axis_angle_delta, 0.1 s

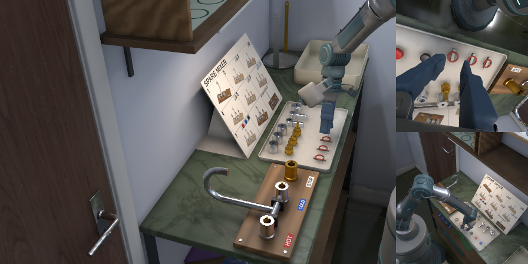R 476 -23 59, -13 22 -97, -49 83 26, 35. Base. Camera -363 1015 924, 70 -45 -55, -58 -81 -8

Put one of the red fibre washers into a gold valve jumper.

position: -0.1 0.0 -0.4
base: 0.0 0.0 0.0
